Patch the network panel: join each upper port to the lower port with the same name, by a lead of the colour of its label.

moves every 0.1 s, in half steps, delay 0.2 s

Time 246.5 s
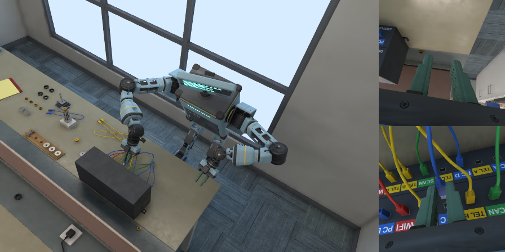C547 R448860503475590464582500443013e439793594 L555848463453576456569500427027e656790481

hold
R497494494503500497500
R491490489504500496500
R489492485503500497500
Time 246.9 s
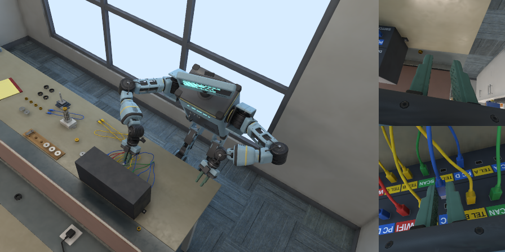C547 R447859502476590465582500443013e440793594 L555848463453576456569500428027e656790481

R489498485
R489500485
R489502485
R489502485
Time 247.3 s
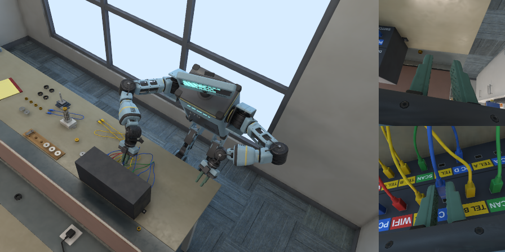C547 R445858499477591466582499443013e441793592 L555848463453577456569500428027e656790481

R489500485
R489500482499500501500
R485502481496500504500
R485504481492500506500
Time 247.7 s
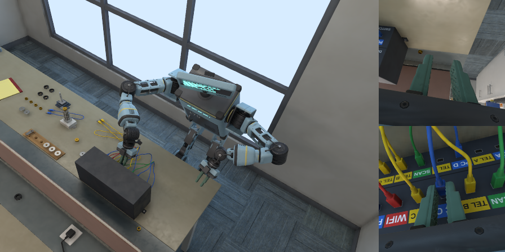C547 R443859496477591466582499443013e442794589 L555848463453576456569500428027e656790481

R483504480489500506500
R485502484497500503500
R488500486506500497500e509494484
hold
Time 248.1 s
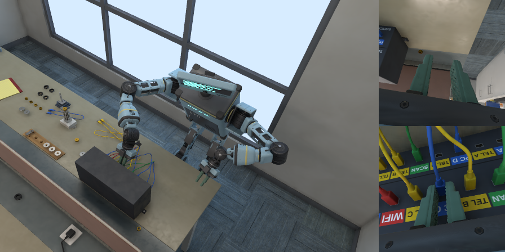C547 R442859494476590464582500443013e442795588 L555847463453576455569500428027e656790481

hold
hold
R485500481
R482500478
R480500477
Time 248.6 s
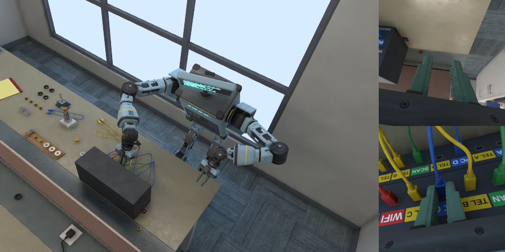C547 R442859494478592467582500443013e443794587 L555847463453576455569500428027e656790481

hold
hold
R492500490496500502500
R500500500499500501500
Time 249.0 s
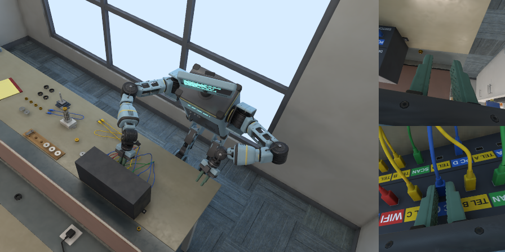C547 R442859494479592469582500443013e443795586 L556847464453576455569500428027e656790481

R501500501500500500500
R501500499500500500514
L501500501
hold
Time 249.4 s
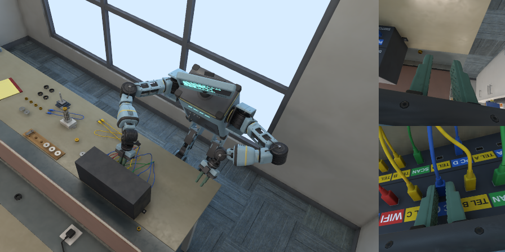C547 R442859494478593469582500443013e443794587 L555848463453577456569500428027e656790481

hold
hold
R502492504
R503484506
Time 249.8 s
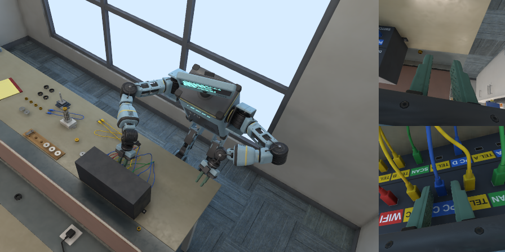C547 R442859494478592469582500443027e443794587 L555848463453577456569500428027e656790481

R505478507
R506474508500498500500
R509470511500490500500
R511470512500478500500
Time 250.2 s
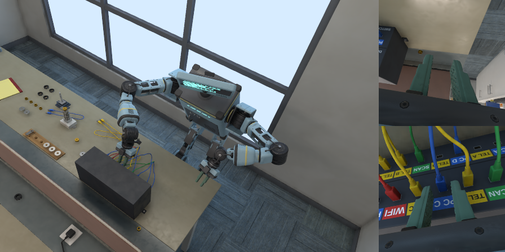C547 R444854496479592468583500445027e442792588 L555848463453577456569500428027e656790481

R513472512499470501500
R519476515497468500500e489490530
R521480519497466500500e489490530
R525482520499462499500e489496530
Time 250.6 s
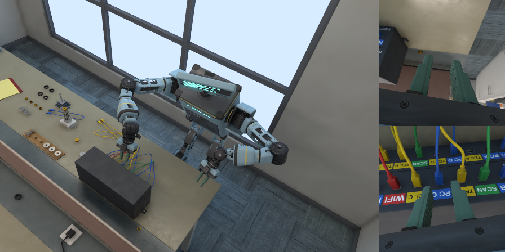C547 R447848499485592463592500461027e440790594 L555848463453577456569500428027e656790481

R527488521499462499500e489500530
R528494523497464500500
R528498523497464500500
R530504524500462500500
